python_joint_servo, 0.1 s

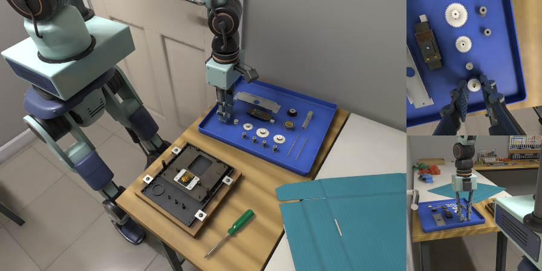R joints -23 39 -1 118 1 23 20, 420 158 33, 1 0 -100, 2 -100 0, 23. Torso joints 389. Base. Camera 701 -335 585, -39 52 -75, 84 54 -6
arm.servo_j([-0.395, 0.678, -0.013, 2.066, 0.019, 0.393, 0.345])
arm.gripper.move(0.023)
torso.move(0.389)
base.move(0.000, 0.000, 0.000)

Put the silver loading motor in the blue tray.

arm.servo_j([-0.392, 0.679, -0.012, 2.066, 0.018, 0.391, 0.343])
arm.gripper.move(0.036)
